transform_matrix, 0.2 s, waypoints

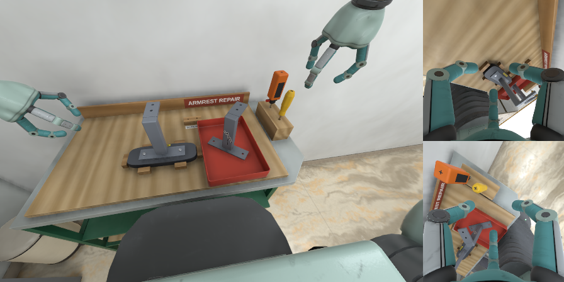R 453 -356 1139, 22 -9 -97, -98 -5 -21, 75, tips 0 -46 147, 40 22 147, -39 22 146. L 480 343 1027, 20 -43 -88, 96 -10 27, 62, tips 0 39 141, 33 -20 141, -34 -20 141. Base. Head -8 48. Camera 103 -11 1316, 66 -10 -75, -15 -99 0
right matrix: 0.029 -0.976 0.217 0.453 -0.995 -0.049 -0.086 -0.356 0.095 -0.214 -0.972 1.139; gripper: 0.075; thumb: 0.000 -0.046 0.147; index: 0.040 0.022 0.147; middle: -0.039 0.022 0.146
left matrix: 0.204 0.958 0.202 0.480 0.899 -0.102 -0.427 0.343 -0.388 0.268 -0.882 1.027; gripper: 0.062; thumb: 0.000 0.039 0.141; index: 0.033 -0.020 0.141; middle: -0.034 -0.020 0.141
base: 0.000 0.000 0.000
head: -0.146 0.837

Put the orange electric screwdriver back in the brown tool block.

right matrix: 0.022 -0.960 0.277 0.399 -0.993 -0.054 -0.108 -0.358 0.119 -0.273 -0.955 1.144; middle: -0.040 0.023 0.146
left matrix: 0.204 0.958 0.202 0.480 0.899 -0.101 -0.427 0.343 -0.388 0.269 -0.882 1.027; thumb: 0.000 0.038 0.141; index: 0.033 -0.019 0.140
